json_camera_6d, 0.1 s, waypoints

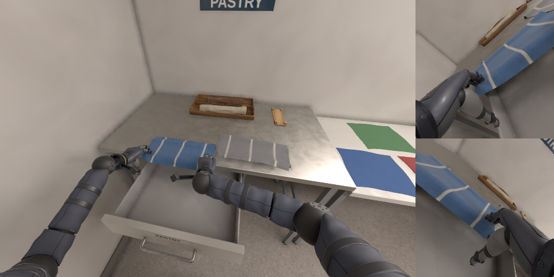R -20 152 744, 2 51 86, 6 -86 51, 96, tips 15 -10 124, 21 103 125, 4 105 125, -13 105 122, -28 104 103. L -312 115 789, 9 52 85, -27 83 -48, 96, tips 15 10 124, 21 -104 124, 4 -106 125, -12 -105 121, -27 -100 105. Base. Head 11 40. Camera 1451, 0 -77 -64
{"right": {"position": [-0.020, 0.152, 0.744], "rotation": [-0.998, -0.045, 0.049, 0.064, -0.857, 0.511], "gripper": 0.096, "thumb": [0.015, -0.010, 0.124], "index": [0.021, 0.103, 0.125], "middle": [0.004, 0.105, 0.125], "ring": [-0.013, 0.105, 0.122], "little": [-0.028, 0.104, 0.103]}, "left": {"position": [-0.312, 0.115, 0.789], "rotation": [0.958, 0.189, -0.215, -0.273, 0.832, -0.484], "gripper": 0.096, "thumb": [0.015, 0.010, 0.124], "index": [0.021, -0.104, 0.124], "middle": [0.004, -0.106, 0.125], "ring": [-0.012, -0.105, 0.121], "little": [-0.027, -0.100, 0.105]}, "base": [0.000, 0.000, 0.000], "head": [0.200, 0.699]}

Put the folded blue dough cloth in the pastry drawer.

{"right": {"position": [-0.020, 0.159, 0.744], "rotation": [-0.998, -0.043, 0.052, 0.064, -0.852, 0.519], "gripper": 0.096, "thumb": [0.015, -0.010, 0.123], "index": [0.021, 0.104, 0.125], "middle": [0.005, 0.098, 0.127], "ring": [-0.013, 0.105, 0.121], "little": [-0.028, 0.103, 0.103]}, "left": {"position": [-0.313, 0.124, 0.790], "rotation": [0.958, 0.185, -0.218, -0.273, 0.822, -0.500], "gripper": 0.085, "thumb": [0.015, 0.010, 0.124], "index": [0.021, -0.100, 0.125], "middle": [0.004, -0.098, 0.127], "ring": [-0.012, -0.104, 0.122], "little": [-0.028, -0.103, 0.103]}, "base": [0.000, 0.000, 0.001], "head": [0.198, 0.700]}
